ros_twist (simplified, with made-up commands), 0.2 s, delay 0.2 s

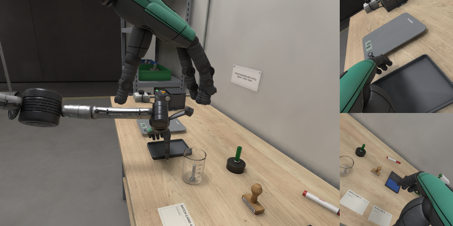R 511 7 349, 0 0 -100, 100 0 0, 96, tips 15 -12 123, 21 106 124, 4 106 125, -13 107 122, -28 104 102. L 652 376 20, 21 0 -98, -3 -100 0, 96, tips 3 23 116, 23 -121 113, 4 -121 115, -13 -120 113, -28 -114 95. Camera 426 -265 432, 32 87 -37, 94 -32 6

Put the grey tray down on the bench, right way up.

right_twist: {linear: {x: 0.000, y: -0.001, z: 0.000}, angular: {x: 0.00, y: 0.00, z: 0.00}}
right_gripper: {position: 0.096}
right_thumb: {thumb_x: 0.000, thumb_y: 0.000, thumb_z: 0.000}
right_index: {index_x: 0.000, index_y: 0.000, index_z: 0.000}
right_middle: {middle_x: 0.000, middle_y: 0.000, middle_z: 0.000}
right_ring: {ring_x: 0.000, ring_y: 0.000, ring_z: 0.000}
right_little: {little_x: 0.000, little_y: 0.000, little_z: 0.000}
left_twist: {linear: {x: -0.071, y: 0.025, z: 0.175}, angular: {x: 0.00, y: 0.00, z: 0.00}}
left_gripper: {position: 0.096}
left_thumb: {thumb_x: 0.017, thumb_y: 0.000, thumb_z: 0.001}
left_index: {index_x: -0.001, index_y: 0.005, index_z: 0.003}
left_middle: {middle_x: 0.000, middle_y: 0.000, middle_z: 0.000}
left_ring: {ring_x: 0.000, ring_y: 0.000, ring_z: 0.000}
left_little: {little_x: -0.003, little_y: -0.006, little_z: -0.005}
